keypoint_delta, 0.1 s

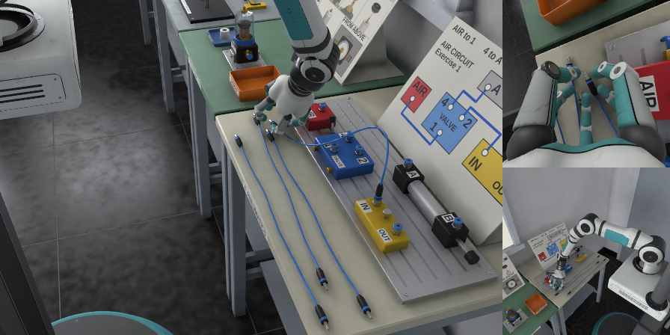R 61 737 1085, -31 84 45, 48 55 -69, 40, tips 0 -28 147, 26 -9 146, 16 23 147, -17 22 147, -27 -9 146. Base. Camera 771, 0 64 77, 100 0 0

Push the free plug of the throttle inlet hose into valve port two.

R500508501499503494495498501t500500500i500500500m500500500r500500500l500500500 B500500500
